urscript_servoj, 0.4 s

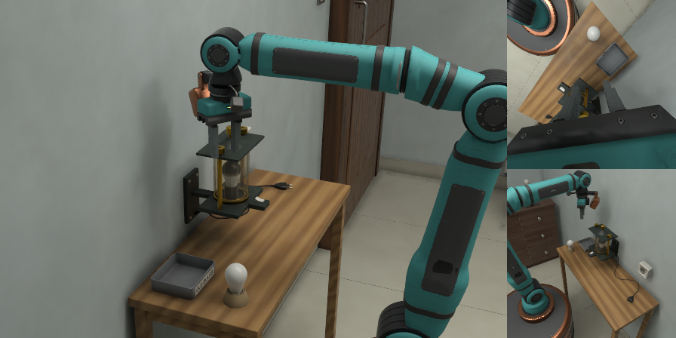R joints 10 -15 103 0 92 43, 494 -74 1068, 0 1 -100, 80 60 0, 42. Camera 335 1326 1662, 6 -91 -41, -100 -7 1
servoj([0.1729, -0.2576, 1.7891, 0.0086, 1.6113, 0.7498])
rq_move(158)

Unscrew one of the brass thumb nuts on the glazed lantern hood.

servoj([0.2602, -0.2239, 1.7595, 0.0003, 1.6070, 1.7128])
